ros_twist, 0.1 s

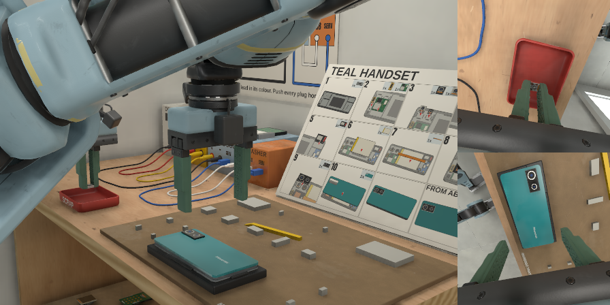R 428 -212 913, 0 0 -100, 97 -23 0, 80. L 518 204 842, 0 -1 -100, -98 21 0, 12. Base. Camera -87 -682 1122, 74 64 -21, 65 -76 0

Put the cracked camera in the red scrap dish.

right_twist: {linear: {x: 0.000, y: 0.000, z: 0.000}, angular: {x: 0.00, y: 0.00, z: 0.00}}
right_gripper: {position: 0.080}
left_twist: {linear: {x: 0.001, y: 0.001, z: -0.075}, angular: {x: 0.00, y: 0.00, z: 0.00}}
left_gripper: {position: 0.008}
cmd_vel: {linear: {x: 0.000, y: 0.000}, angular: {z: 0.00}}
